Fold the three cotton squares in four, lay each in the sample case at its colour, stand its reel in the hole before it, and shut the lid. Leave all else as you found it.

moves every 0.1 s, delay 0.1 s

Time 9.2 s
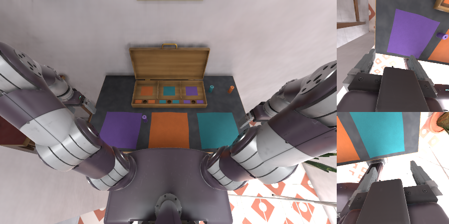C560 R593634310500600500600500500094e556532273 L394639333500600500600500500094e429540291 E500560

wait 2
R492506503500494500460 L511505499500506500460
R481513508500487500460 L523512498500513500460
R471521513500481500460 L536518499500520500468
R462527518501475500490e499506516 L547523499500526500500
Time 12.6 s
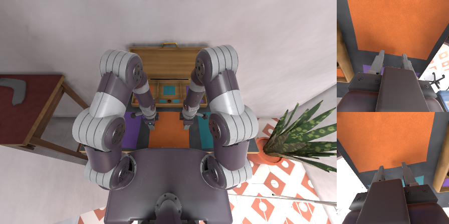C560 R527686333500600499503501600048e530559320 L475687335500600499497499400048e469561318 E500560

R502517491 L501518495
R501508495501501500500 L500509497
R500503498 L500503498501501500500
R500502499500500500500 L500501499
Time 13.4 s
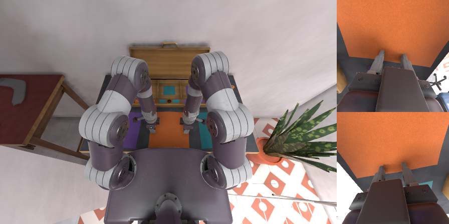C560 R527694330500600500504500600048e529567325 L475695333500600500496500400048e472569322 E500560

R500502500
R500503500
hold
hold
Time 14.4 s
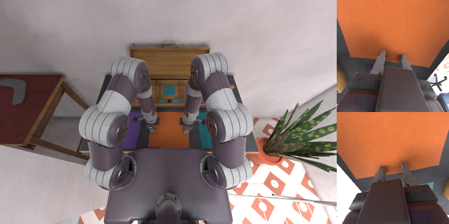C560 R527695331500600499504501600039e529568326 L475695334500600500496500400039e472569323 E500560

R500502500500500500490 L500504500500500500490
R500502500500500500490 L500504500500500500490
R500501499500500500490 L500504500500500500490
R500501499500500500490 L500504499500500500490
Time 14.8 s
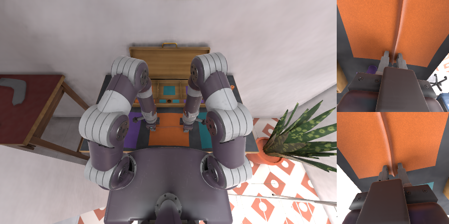C560 R527695331500600499504501600020e529568326 L475695334500600500496500400022e472569323 E500560

R500502500500500500490 L500504499500500500490
R500501500500500500491 L500504499500500500492
R500501500500500500494 L500504500500500500493
R500500500500500500495 L500502500
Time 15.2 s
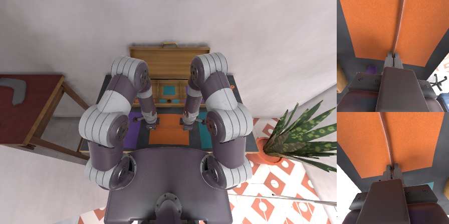C560 R527695331500600499504501600002e529568326 L475695334500600500496501400005e472569323 E500560

R500498500 L500500500
R500492499 L500494500
R500487499 L500488499501500500495
R500490498 L500490498
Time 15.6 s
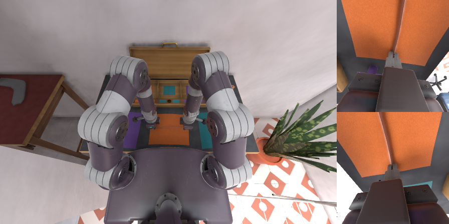C560 R527693330500600499504501600002e529567324 L475693333500600500496500400002e471568321 E500560

L500496498
L500499500
hold
hold
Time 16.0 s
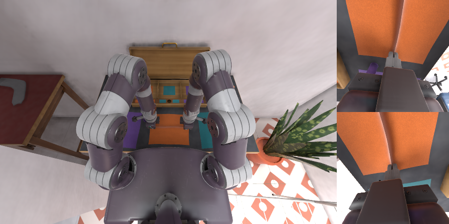C560 R527691330500600499504501600002e529565323 L475692334500600501496501400002e471566321 E500560

R500497499 L500498499
R500488499 L500488499
R499476499 L500476499
R499463499500501500500 L500464499499501501500
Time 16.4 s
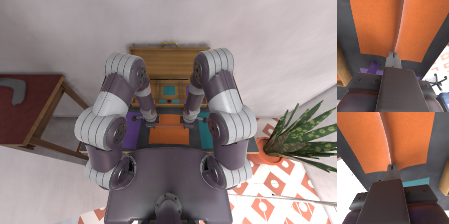C560 R527688330500600499504501600002e530563322 L475688333501600501496501400002e471564319 E500560

R500455499500500500500 L501455498498501501500
R503455501498496500500 L503455492497498500500
R505460503496491500500 L506461485496494500500
R507475505495486499500 L510476479494491500500
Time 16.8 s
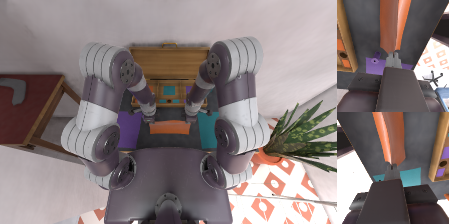C560 R528669331500600498500502600002e534548309 L476669332500600499498499400002e467549308 E500560

R509489507493482499500 L512489474492488499500
R509497508493480499500 L514497473492487498500
R507500507493480498500 L515499472493487497500
R505500505494480497500 L517499472494486496500
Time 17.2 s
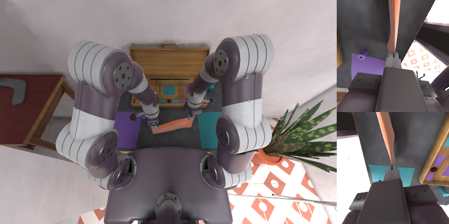C560 R531664334503599489473512596002e537546308 L482665321503599489516489402002e468545300 E500560

R504499505494480497500 L518499471494486496500
R502499505495480497500 L519500472494487496500
R501501505495480496500 L520500474494487495500
R499504505495482496500 L518503478495487494500
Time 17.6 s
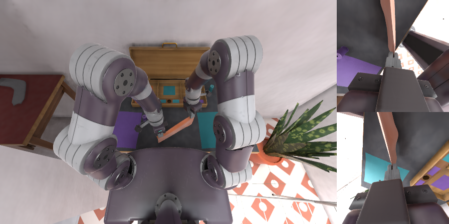C560 R533664337512598482446522581002e535548312 L490665309511598483535480408002e470544296 E500560

R495508507497485497500 L512508485496489495500
R488514512500492499500 L498514500499494498500
R481519519503497502500 L485519514502497502500
R477521523505500505500 L477522521504494505500
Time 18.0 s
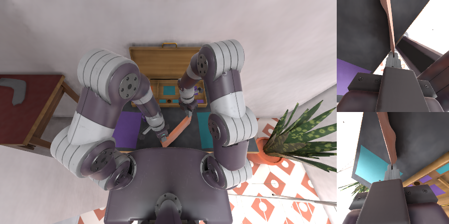C560 R529669342518597481432526569002e530554317 L493669306518597482545475414002e471547297 E500560

R475522524507500506500 L475524523505490508500
R477524523508500507500 L476525522505486509500
R479526521508501507500 L477526521506484509500
R480527519508501507500 L480527518506487508500
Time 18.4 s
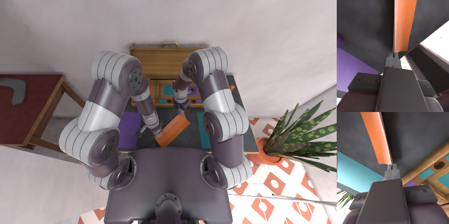C560 R519680352510599490430514571002e526562323 L482680317510599490561486422002e471554307 E500560

R482526517507500506500 L482527516506492507500
R486522514506500505500 L485524513505496506500
R490517510505501504500 L489519510504499504500
R495510505503501503500 L494511505503500503500
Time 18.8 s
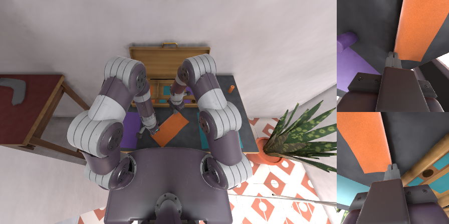C560 R512691359502600498430503571002e523572328 L475691323502600498570497428002e471564315 E500560

hold
hold
hold
hold
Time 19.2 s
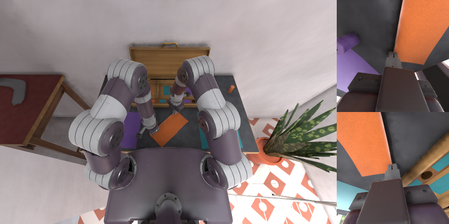C560 R511693360500600500430500572002e522574329 L474693324500600500570500428002e472566316 E500560

hold
hold
L500500498
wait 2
R500498500500500500524 L499499499500499500524
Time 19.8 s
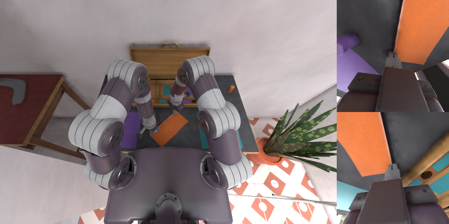C560 R511693360500600500430500572002e522574329 L474693324500600499570500428002e472567316 E500560

R500496500 L499496499
R500487499 L500487499
R501478498500501500500 L500478500500501500500
R504474493500505501500 L500474502501506499500
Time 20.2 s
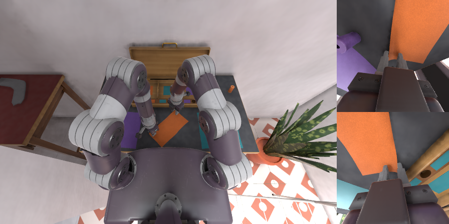C560 R511690360500600500430500572026e523572328 L474690324500600499570500429026e471564316 E500560

R508474486499512501500 L499475506501513499500
R512484476498521501500 L499485511501522499500
R515496468498529502500 L501497515501529498500
R513500464499532503500 L505501517501532497500
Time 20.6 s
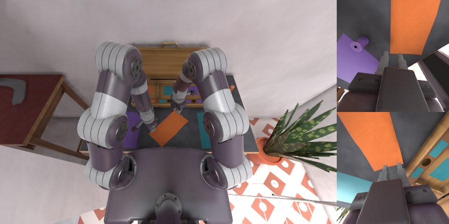C560 R514681354499600499445500584026e526562323 L474681328502600501555500416026e470555317 E500560

R509501463499533503500 L508502517501533497500
R504501464499533503500 L513503515501533496500
R500502466499533504500 L518504514501533495500
R495503470499532505500 L523506511500532495500
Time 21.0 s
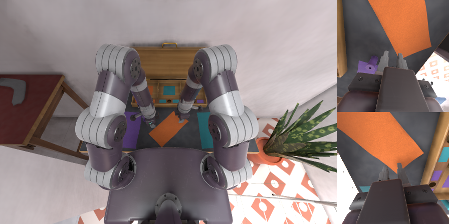C560 R518681339494600500493499600026e529558318 L477682335507600499507499400026e468558318 E500560

R492504473500532505500 L527509507499532495500
R490504477501532506500 L529510501499532494500
R489504481502531506500 L530510497498531494500
R489504487502528505500 L528512494498528495500
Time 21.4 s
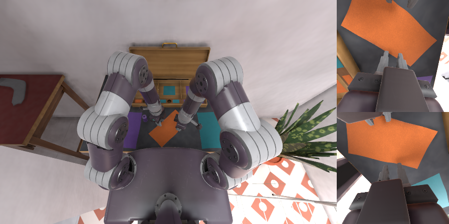C560 R515683327487599506542500591026e530559305 L489686338512599493458499409026e473564320 E500560

R491504492502525504500 L524514493498525495500
R494502495501515502500 L514515494498515497500
R497500498501505501500 L505514498499505499500
R497499501500501501500 L499509501500501499500
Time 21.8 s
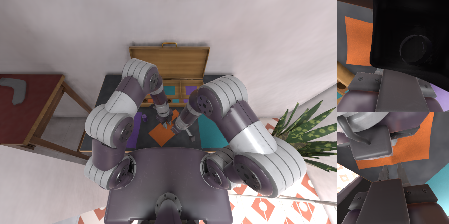C560 R511685324486598514571500571026e530563295 L498693336514598485429499430026e479572322 E500560

R497499502 L495503503
R498500501 L493503505
L493502506
L495496504
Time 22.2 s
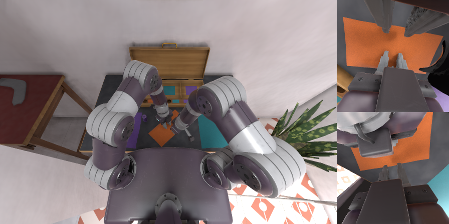C560 R510685325485598514572500570026e529563296 L497694338515598485428500431026e478573324 E500560

L495488503
L491479508
R500499499 L486475513
L489484509
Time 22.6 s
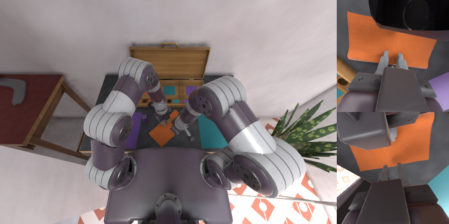C560 R510685324485598514571501570026e529563295 L495689340515598485428500430026e475570322 E500560

hold
L500499500
hold
hold
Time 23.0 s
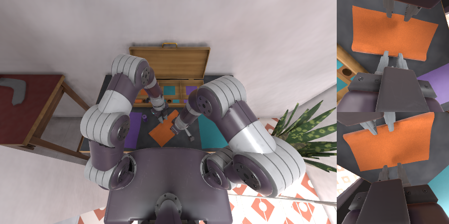C560 R510685324485598514571501570026e530563296 L492685343515598484428500430026e473567322 E500560

hold
R499501499500500500522 L500499499500500500522
R499507499500499500500 L500501499
R498513499500497500500 L500502499
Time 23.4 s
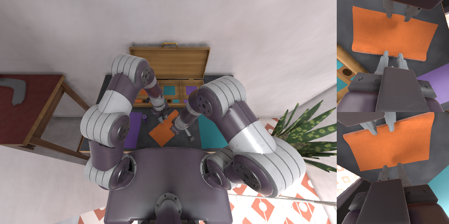C560 R510685324485598514571501570040e529563296 L492685343514598484428499430040e473567322 E500560

R497515500501496500500 L500502499
R498514499501497500500 L501503498
R499509499500498500500 L501507498
R499504499 L501512499
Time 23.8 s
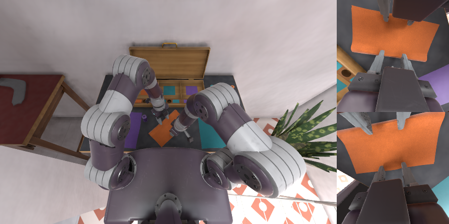C560 R509692324485598514568500573048e529570296 L492687343514598484428499430048e473568323 E500560

R499502500 L502513500
R499502500 L502511500
R500502500 L501508498
R500501499 L501504498
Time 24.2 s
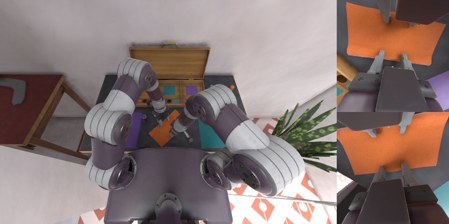C560 R509694325485598513568501574048e529572297 L493692343514598484428499430048e475573325 E500560

R499501499 L500502499
R499502500 L500502499
R500503500 L500503499
L501503499
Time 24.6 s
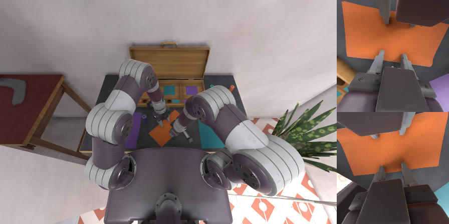C560 R509694325485598513568500574048e528573297 L493694343514598484428499430048e475574326 E500560

hold
L500503499
hold
hold
hold
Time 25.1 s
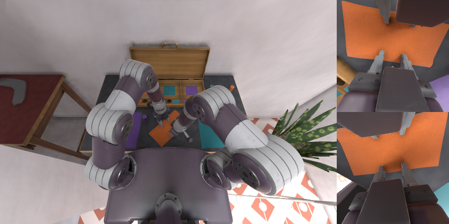C560 R509695325485598514568500574048e529573298 L493694343515598485428500430048e475574326 E500560

R499503500500500500490 L500504498500500500490
R499504500500500500490 L500504498500500500490
R499504501500500500490 L500504498499500500490
R500504501500500500490 L500504499499500500490
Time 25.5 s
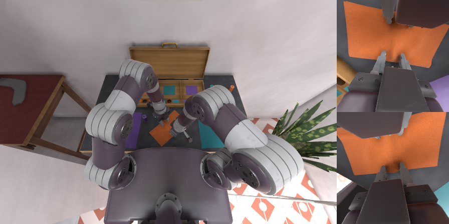C560 R509695325485598514568500574039e528573298 L493694343515598486429501430039e475574326 E500560

R500504501500500501490 L500504499499500500490
R499504500500500501490 L500504498499500500490
R499504500500500500490 L500504498499500500490
R499504500500500500490 L499504497499500500490
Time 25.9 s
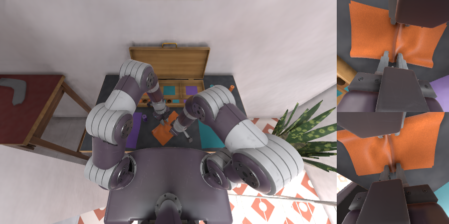C560 R509695325485598514568500574021e528573298 L494694343515598486429501430021e475574326 E500560

R499504500500500501494 L499504497499500500490
R499503500500500501494 L499504497498500500494
R498502501 L499503497498500500494
R498500500 L499501498
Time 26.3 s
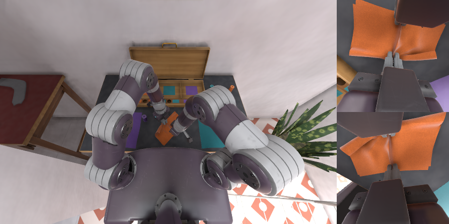C560 R509695325485598514568500573004e528573297 L493694343515598486429501430006e475574326 E500560

R499494500 L500495499
R499488500 L500489499
R499490499 L500490499500500500495
R500496499
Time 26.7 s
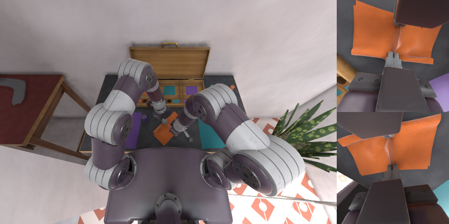C560 R509692325485598514568500573003e529570296 L493692342515598485429500430003e475572324 E500560

hold
hold
hold
hold
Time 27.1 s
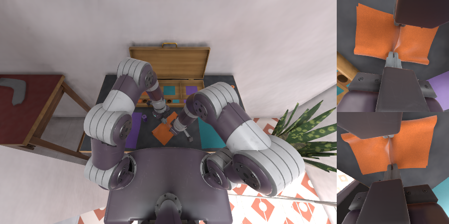C560 R509691325485598513568501573003e529569297 L493691342515598485429500430002e475572324 E500560

R499488499 L500487499
R499474500501500499500 L500474499
R499461500 L500461498
R499453500 L500453498
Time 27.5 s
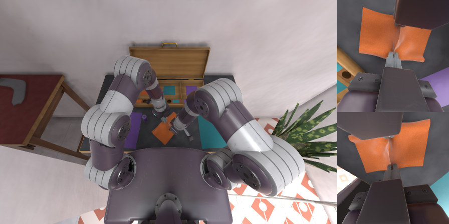C560 R509686325485598514568500573003e529564296 L493686342515598485429500430002e474567321 E500560

R499459499 L500459499499501501500
R499471499500499499500 L501470499
R499475500 L501474500
R499475501 L500474500
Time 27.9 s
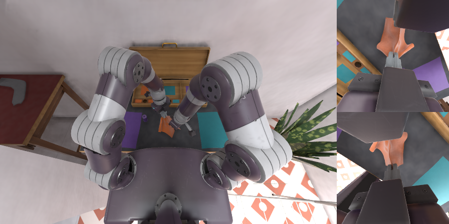C560 R508668325486598515568499574003e528547296 L494668342514598485428499430002e471555314 E500560

R497478502500499500500 L497477500500498500500
R494481503500497500500 L493480501500496500500
R492482504500496499500 L491482502500496500500
R493482505500496498500 L491482502500496500500
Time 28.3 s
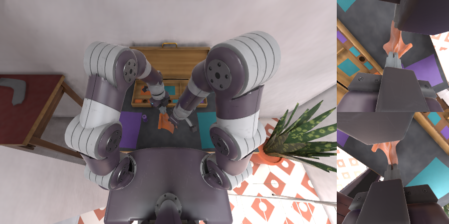C560 R507658326485598515566499575003e529538294 L492658342515598485431500428002e468550308 E500560

R491483508501495499500 L488482503500494500500
R482487515501490499500 L476487508501489499500
R474492521501486499500 L466493511501485499500
R470495524501484499500 L461496513502483499500
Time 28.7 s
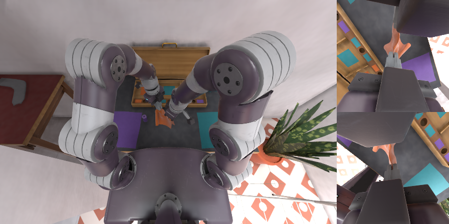C560 R501651331485598514557497582003e529537291 L485651345517598488439501421002e462546305 E500560

R468497526502483500500 L460497513502482500500
R468497526502483500500 L462498512502481500500
R469497526502484500500 L464498512503482500500
R469497528503484501500 L465498514503482500500
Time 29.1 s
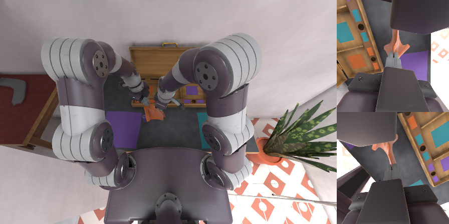C560 R488650343484598512535495594003e524541298 L468650351522597496463504407002e454545304 E500560

R469498532504484501500 L466498518504483500500
R473499535504486500500 L471499524505485501500
R478500537505488500500 L477501528505487501500
R485504539507491501500 L483505532506490500500
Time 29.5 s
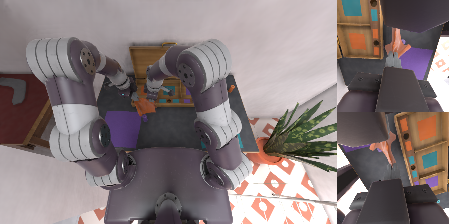C560 R475649357482598511512491599003e517549306 L454649359522597507487510401002e447545305 E500560

R490510540508493501500 L489510535507493500500
R494518538507496501500 L494518535507496501500
R497525535507498501500 L497525534507498501500
R500529533506499500500 L500529532507499500500
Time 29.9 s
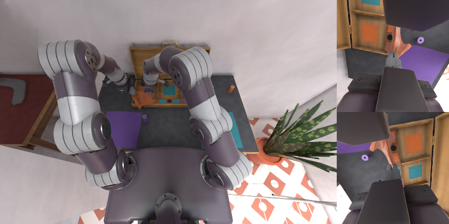C560 R469654374480596518501482598003e513559316 L448654374521596517498517402002e444552314 E500560

R501530532506500500500 L502531531507499500500
R502530531506501501500 L502530531507500500500
R502529531506501501500 L502529531506500500500
R502526529506500501500 L502526530505500500500
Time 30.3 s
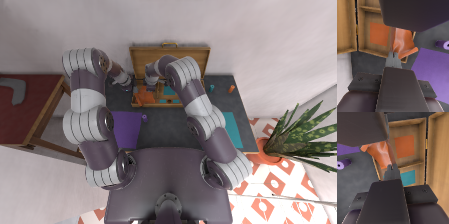C560 R469668388480595525500475597003e510573325 L447667388521594525499526403002e443564324 E500560

R502524528505500501500 L502524529505500501500
R502520528504500500500 L501520528505500501500
R502519528504500500500 L501519528505500500500
R501520528504501501500 L502520528504499500500
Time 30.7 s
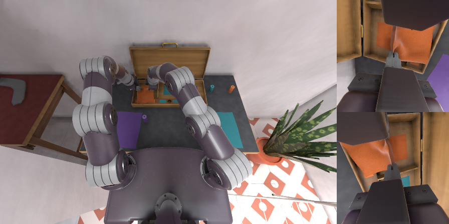C560 R469678401480593530500469595003e510589331 L447678401521593530499531405002e442577333 E500560

R501519528504501501500 L502519528504499500500
R502516525504500501500 L502516524504500500500
R502513519 L502512519
R502506509502500500500 L502506510
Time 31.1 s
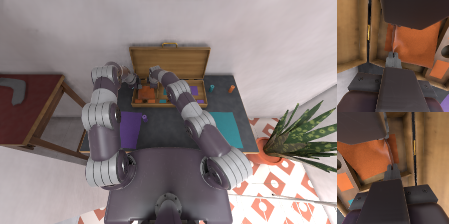C560 R469687413480592535500465594003e511610335 L447687413521591534500535406002e442591338 E500560

L502502502
R501499498e501497500
R501500498501500501500e500495501
hold
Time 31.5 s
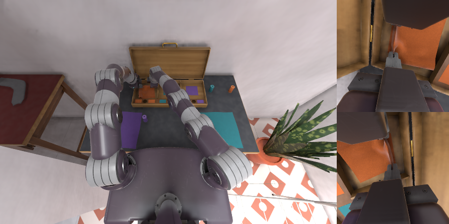C560 R469689416480591536500463593003e511620335 L447688416521591536500537407002e442594339 E500560

hold
R502499497 L501499499501500500500
R502498497500500500516 L501498499501500500518
R501497498
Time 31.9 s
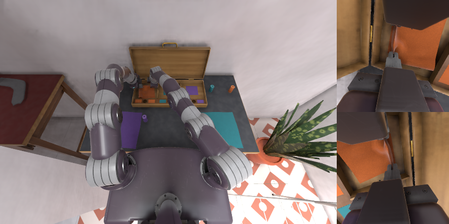C560 R469689416479591536500463593003e511619335 L448688416521591536500537407002e442594339 E500560

R501497498 L501497499
R501490498 L501490499
R502481498 L501481499
R502473496 L500474497
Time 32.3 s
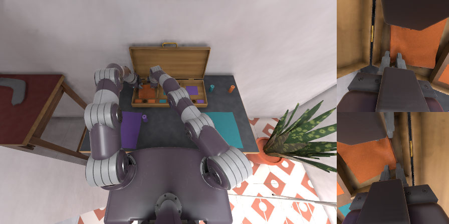C560 R469687416480591536500463593019e511617335 L448687416521591536500537407020e443593339 E500560

R501469494 L498470495499500501500
R499472485498501499500 L491473486497500502500
R497480472495501497500 L481480474495499502500
R495488461493501496500 L472488462494499503500
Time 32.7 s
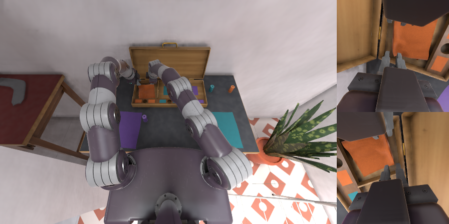C560 R469676414480591536501464593019e510600334 L445675413520592535499536407020e442583336 E500560

R494494453491502495500 L465494454492499505500
R493497449490502495500 L462497449491499505500
R493499448491501495500 L462499449490499505500
R491500447491501495500 L464500448490500505500
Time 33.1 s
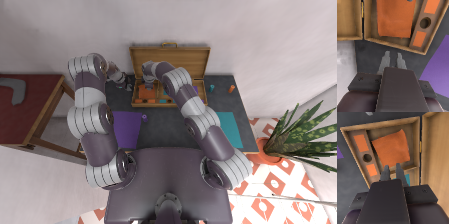C560 R466672395487596525501475597019e507584328 L431672395514596526499526403020e436572328 E500560

R489501446490502495500 L464501446490500505500
R486502444490502496500 L466502446491501505500
R483504442491502496500e491495491 L468504445491501505500e484488487
R480507442491502496500e481497481 L469506445491502505500
